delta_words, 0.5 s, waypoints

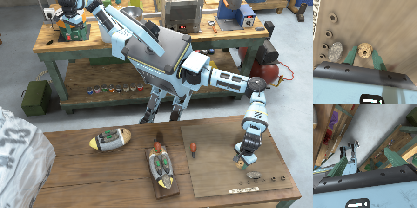R -464 777 1249, 0 100 0, -83 0 56, 110. L 430 1198 660, 0 100 -1, -43 1 90, 45. Base. Camera 1221, -1 74 67, 100 1 0

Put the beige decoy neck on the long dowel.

R right 0 L left 25 up 39 away 11 cw 8 close 3 B500500500
